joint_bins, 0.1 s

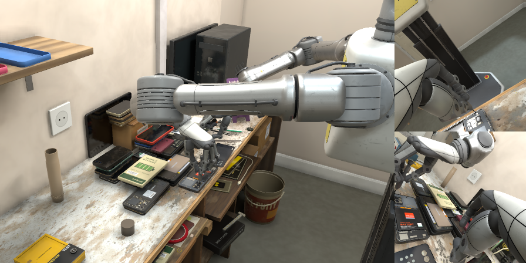R joints 45 65 -65 121 -157 26 -129, 529 -111 87, 29 30 -91, 64 64 42, 12, tips 16 31 122, 18 71 124, 7 47 80, -11 44 71. L joints 78 34 -98 77 -55 89 51, 469 83 80, -11 5 -99, 99 0 -11, 0, tips 17 -43 133, 26 -59 136, 6 -60 135, -11 -72 132. Torso joints 711. Camera 80 967 710, 37 -81 -46, -90 -44 5

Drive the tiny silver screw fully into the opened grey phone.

127 127 128 127 127 127 128 29 128 128 128 128 128 128 128 128 128 128 128 128 132 123 122 127 124 132 115 0 128 128 128 128 128 128 128 128 128 128 128 128 131
